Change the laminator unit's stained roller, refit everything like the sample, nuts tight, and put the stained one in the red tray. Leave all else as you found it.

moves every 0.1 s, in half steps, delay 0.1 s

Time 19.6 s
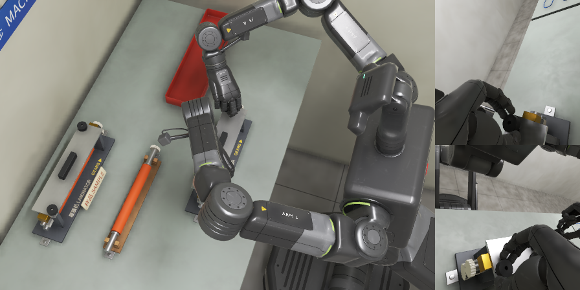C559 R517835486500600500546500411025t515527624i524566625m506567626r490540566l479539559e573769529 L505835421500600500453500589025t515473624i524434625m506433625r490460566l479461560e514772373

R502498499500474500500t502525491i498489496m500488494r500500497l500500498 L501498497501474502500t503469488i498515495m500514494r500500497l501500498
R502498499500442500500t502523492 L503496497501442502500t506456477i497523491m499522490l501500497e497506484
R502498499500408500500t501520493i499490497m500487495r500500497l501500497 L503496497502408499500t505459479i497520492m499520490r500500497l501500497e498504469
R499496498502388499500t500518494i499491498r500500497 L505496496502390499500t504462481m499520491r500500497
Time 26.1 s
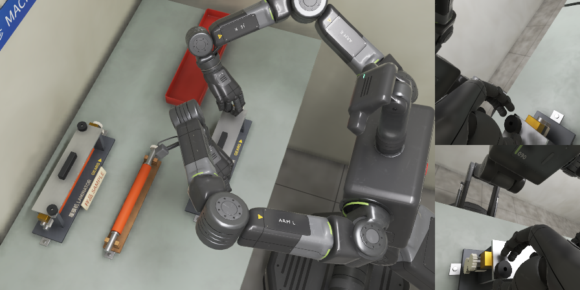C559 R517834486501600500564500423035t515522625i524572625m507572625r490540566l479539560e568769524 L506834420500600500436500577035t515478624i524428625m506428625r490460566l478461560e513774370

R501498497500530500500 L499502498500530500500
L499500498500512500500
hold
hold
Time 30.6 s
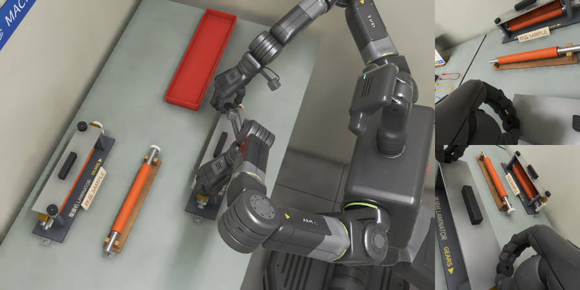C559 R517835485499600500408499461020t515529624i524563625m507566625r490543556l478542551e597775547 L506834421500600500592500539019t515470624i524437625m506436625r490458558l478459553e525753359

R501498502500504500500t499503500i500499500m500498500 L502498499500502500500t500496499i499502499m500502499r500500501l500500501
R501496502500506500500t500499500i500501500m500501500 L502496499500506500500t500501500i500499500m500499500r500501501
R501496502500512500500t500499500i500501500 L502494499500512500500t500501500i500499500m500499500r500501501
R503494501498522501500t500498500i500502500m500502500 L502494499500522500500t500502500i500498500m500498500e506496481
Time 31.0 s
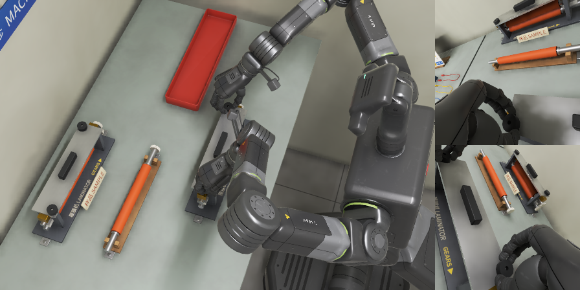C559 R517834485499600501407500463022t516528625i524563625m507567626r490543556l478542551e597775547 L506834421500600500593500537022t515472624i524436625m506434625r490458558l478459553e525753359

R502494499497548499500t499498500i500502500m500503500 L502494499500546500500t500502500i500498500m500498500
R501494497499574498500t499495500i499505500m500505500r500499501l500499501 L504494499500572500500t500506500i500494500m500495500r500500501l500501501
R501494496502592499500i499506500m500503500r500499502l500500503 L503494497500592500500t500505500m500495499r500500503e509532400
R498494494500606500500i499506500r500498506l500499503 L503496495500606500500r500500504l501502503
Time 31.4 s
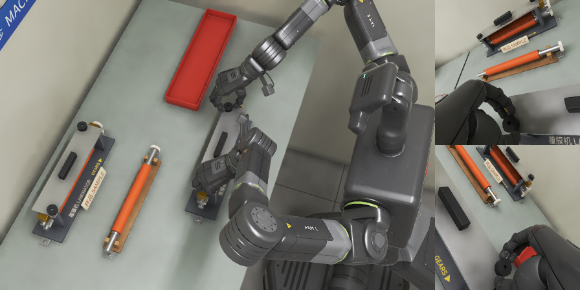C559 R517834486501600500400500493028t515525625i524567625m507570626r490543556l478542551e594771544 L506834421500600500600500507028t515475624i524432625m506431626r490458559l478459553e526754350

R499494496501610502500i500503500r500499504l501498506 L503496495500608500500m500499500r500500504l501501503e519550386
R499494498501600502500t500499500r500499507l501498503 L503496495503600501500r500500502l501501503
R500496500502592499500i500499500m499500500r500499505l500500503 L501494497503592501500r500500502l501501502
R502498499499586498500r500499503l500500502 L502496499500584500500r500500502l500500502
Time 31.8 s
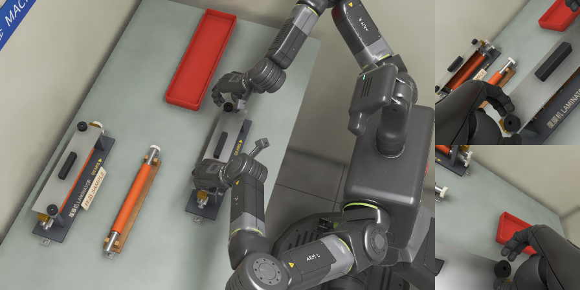C559 R516833485499600500421499561035t515522625i523573625m507572626r490541562l479540557e581763532 L506833421500600500579500439035t515478624i524429625m506428625r490458563l479461557e529763329

R500498500500582500500r500500502e448488439 L500496500500580500500l500500502
R501498502500578500500r500500501 L500498500500580500500r500501501e486568475
R501498502500580500500l501500501 L502498499500584500500r500501501e474584485
R503498501499586498500 L501500497500586500500
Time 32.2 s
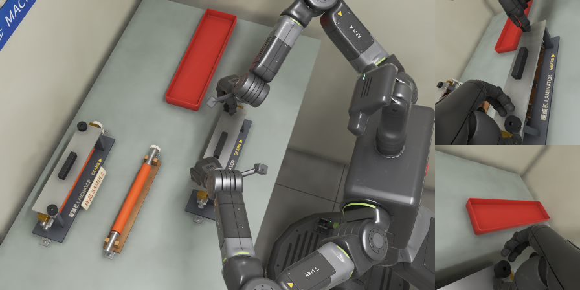C559 R516833485499600500467500595035t515522625i523572625m506572626r490540566l478540558e570761520 L506833421500600500533500406035t515478624i524429625m506428625r490459565l479461559e529774322

R503500501499590498500l500499501e464502449 L501498497501592502500
R503500503500600500500e467498445 L502498499501602502500
R501496504501610502500 L503498501500612500500
R503496503500616500500 L503498501500618500500e452518583
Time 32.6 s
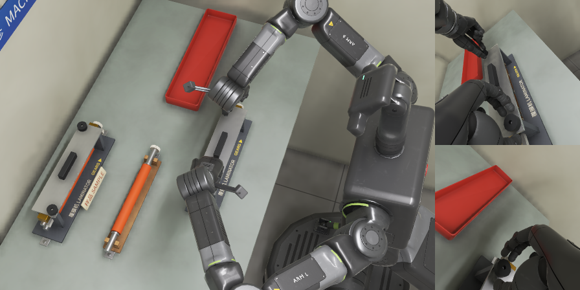C559 R516833485500600500531500595035t515522625i523572625m506572626r490540566l478539560e563761510 L506833420499600500470499405035t515478624i524429625m506428625r490459566l479461559e523785325

R504500505500616500500 L501498502500618500500
R504500505500614500500e485526501 L501498502500618500500e460506602
R505500503500616500500 L501498502498618501500
R505498503498616501500 L501498502499618503500e475500603
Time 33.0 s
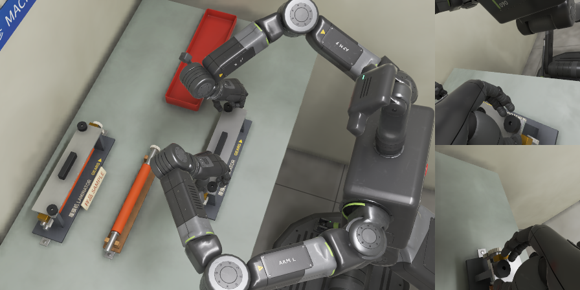C559 R516833486500600500591500542035t515522625i523572625m506572626r490540566l478539560e559766508 L506833420500600501409501458035t515478624i524429625m506428625r490459566l479461559e514788343

R505500503498616501500 L501500502499616503500e486480597
R505500503500616500500 L501502502499618503500e500446589
R506500500500614500500 L501500502499614503500e513422578
R506500500500602500500e549502566 L502500499499602503500e517426564
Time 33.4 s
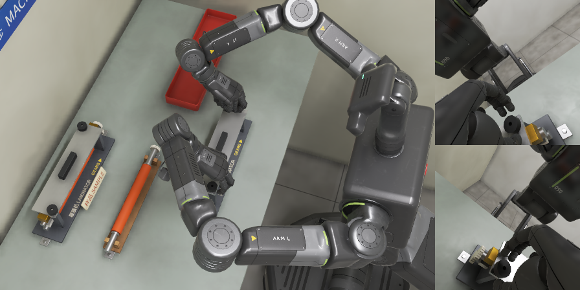C559 R516833486500600500592500462035t515522625i523572625m506572626r490540566l478539560e562769515 L505833420501600501408500538035t515478624i524429625m506428625r490459566l479461559e511784362

R506500498499588503500e549508566 L502500499499588503500e513450546
R503502497499566503500 L500502500498566501500e511474532
R501500497500546500500 L500502500498546501500e510476524
R501498497500524500500 L499500498500524500500
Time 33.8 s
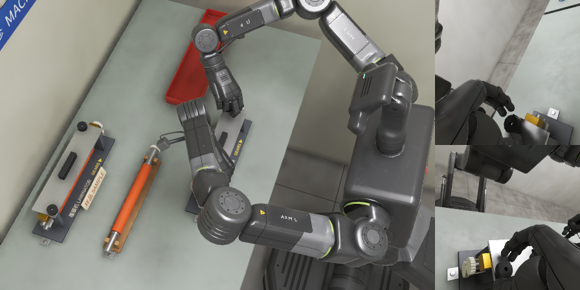C559 R517834486500600500552500415035t515522625i523572625m506572626r490540566l478539560e571769528 L506834420500600500447500585035t515478624i524429625m506428625r490459566l479461559e514773372

hold
hold
hold
hold
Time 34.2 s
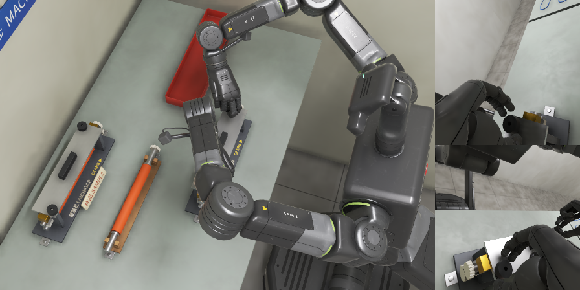C559 R517834486500600500543500410035t515522625i523572625m506572626r490540566l478539560e574769529 L505834420500600500457500590035t515478624i524429625m506428625r490459566l479461559e515771373

R502500499500496500500t500504500i500497500m500496500 L502498499501498502500t500498500i499503500m501503500
R502502499500492500500t500506500i500496500m500494500 L502500499501494502500t500496500i499504500m501505500
R502500499500490500500i500496500 L502500499500492500500i500504500m500505500
R502498499500490500500t500504500i500496500m500496500 L501500497500490500500t500497500i500504500m500505500
R502498499500486500500t501508498m500496498 L501498497500486500500t500497500i500504500
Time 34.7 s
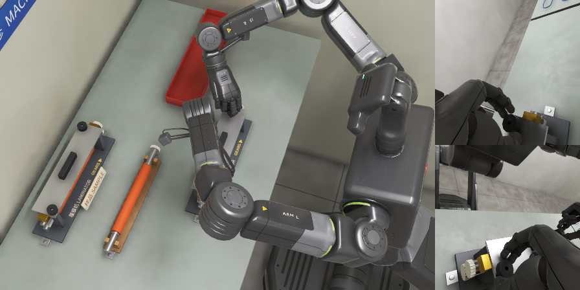C559 R517835486500600500547500412026t515527625i523568625m506567626r490540566l478539560e573769529 L505834421500600500454500589028t515475624i524432625m507432625r490459566l479461559e514771373

R502498499500476500500t502523492i499491497m500488495r500500497l501501498 L501498497500474500500m500501499
R500498500500442500500l501501497 L503498497502442499500t500499500i500499500m500501499e498504486
R499496498502406499500t501518494i499495498m500490496r500500497 L503498497502408499500t501483495i499508498m499510496r500500499l500500499
R501496497502388499500t501519493i499494498m500488495r500500497l501500498 L503496497500388500500t503467486i498517494m499518492r500500497l501500497e500504449
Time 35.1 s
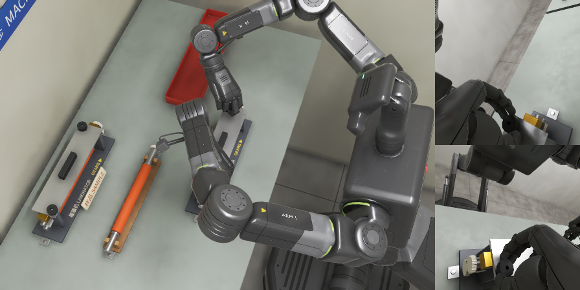C559 R516835486500600499564500423020t516530624i523564624m506566625r490540564l479539558e569771526 L505835420500600500436500577024t515473624i524435625m506434625r490459566l479461559e514772371

R501496497500386500500t501521492i499492498m500487495r500500497l501500498 L503498495500384500500t505460480i497521492m499522490
R501496497500384500500t501524491i499491497m500486494r500500497l500500498 L503496497500384500500t506462481i497518492r500500497l501499497
R501496497501384502500t501526490i499490497m500485494r500500497l500500498 L505496496502384499500t506465484i497517493m499520491r500500497l501499497e503530402
R501496497503384501500t501528488i499489496m499485493l500500498e491480465 L506496498503384501500t506471488i497514495m498517493
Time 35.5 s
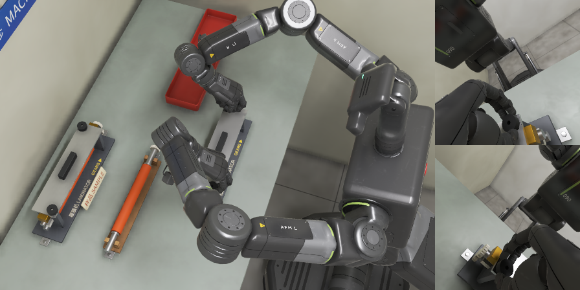C559 R516835486500600499600500493020t517530624i523564624m506566625r490540561l479540555e559773514 L506835420500600500400500507018t513470623i524438625m507435625r490460563l479461556e514773359

R501496497502386499500t500526490i499491497m499486494r500501497l500501498 L506498498501384502500t505478492i498510497m498514495r500500497l500500498e522524394
R504496499502384499500t500523492i499492498m500487495l500501498 L506496498500384500500t505485496i498507498m499510497l500500498
R504496499500384500500t499521492i499493498m500488495e520464502 L504498501502386499500t504490498i499505499m500508498r500499497l500500498
R504496499498386501500t499520493m500489496r499501499l500501499e530454507 L504498501503386501500t503493499i499504499m501506498l500499498
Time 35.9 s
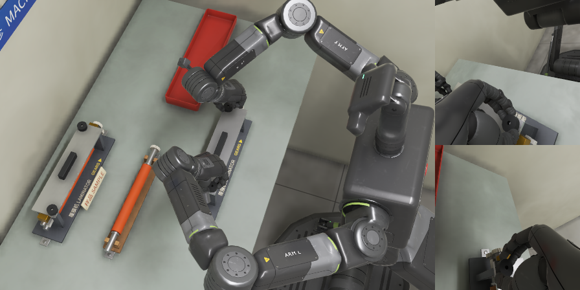C559 R515835486500600500574500568019t517530624i524564624m506565625r490541558l479541552e559768509 L506834420500600499426499432019t514470623i524437625m505435625r490460559l479460553e519777338

R504496499500390500500t498517494i499495498m500490496l500501499 L504498501501390502500t503496499i500502499m501505498
R504496499500402500500t498516495i499495499m500491497r500501499 L504498501501402502500t502498500m500504499r499499499l500499500e548446465
R504496499498414501500t498515495r500501499 L504498501500412500500t502498499r499499501l500500501
R504496501498422501500t498516495m500490496r500502499 L504498501501420502500t502494498i499504499m500507498e544412513
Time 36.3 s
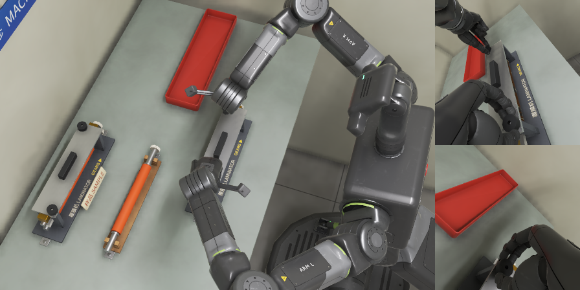C559 R516835485500600501506499600020t517530624i524564624m506566625r490542557l478542551e565761513 L506834420500600500493500400021t515471624i524436625m506434626r490458557l479459552e528770325

R504498501498428501500t498515495 L504498501501430502500t502488497i499507499m500509497
R504498501498436501500 L504498501501438502500t502481494i498510497m500512495r500500499l500499500e534420539
R504498501498440501500 L504498501498440501500t502478492i498511496m499513494r500499498l500499499e519450534
R504496499498440501500 L504500501498440501500t502481494i498510497m499512495e502478525
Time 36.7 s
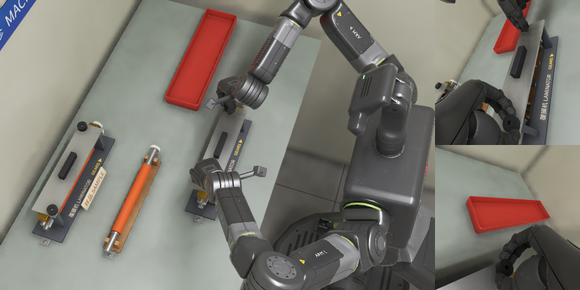C559 R516835485501600501456500590020t516530624i524564625m506566625r490543556l478542551e572760521 L506834421500600501543501410020t516471624i524437625m506435626r490458558l478459552e536754330

R504496499498430501500 L504500501498432501500t502483495i499509498m500511496e483504520
R504498501498420501500 L503498501499422503500t502484495e466520526
R504498501498412501500t498514495i499496498m500491496 L503498501499412503500t502487497i499507498m500509497e454528540
R504498501498404501500t498511497i499497499m500492497 L503498501498402501500t502490497i499505498m500508497r500500499l500500499e450520567
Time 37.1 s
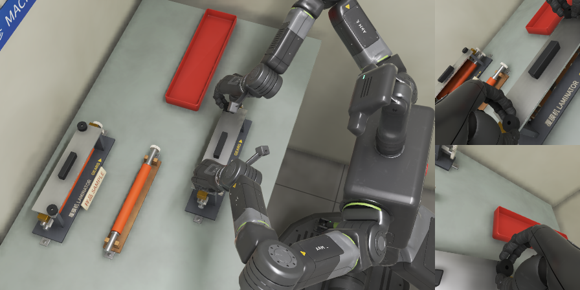C559 R516835485501600501419500559020t515530624i524564625m506566625r490543556l478542551e581762532 L506834421500600500580500440019t515471624i524437625m506435625r490457556l478458551e534753334

R504498501498398501500t498514496i499496499m500491497 L501500502498396501500t501494499i499503499m500506498
R504496501498402501500t500522493i499493498m500487495 L503500501498402501500t501496499i499502499m500505498
R504498501498416501500t501526490i499490497m499485494 L503498501499416503500t501494499r500500501l501500501
R502498499498436501500i498489497m499484494 L502500499498436501500t502492498i499503499m500506498
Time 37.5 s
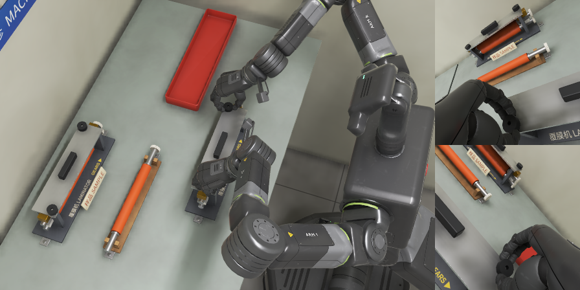C559 R517835485501600501400501494020t515530624i523564624m506566625r490543556l478542551e593770544 L506834421500600501600500506021t515472624i524437625m506435625r490457556l478458551e527753350

R500498500498456501500t500524491i498490497 L502500499498456501500t502489497i499505499m500508497
R500498500498478501500t500522492i498491497m500486494 L502500499498478501500t503486496i499507498m500509496r500500499
R500498500498492501500t500520494i499492498m500488496 Lt503485496m499510496l500500499
Rt499517494i499494498m500490496 L502498499500500500500
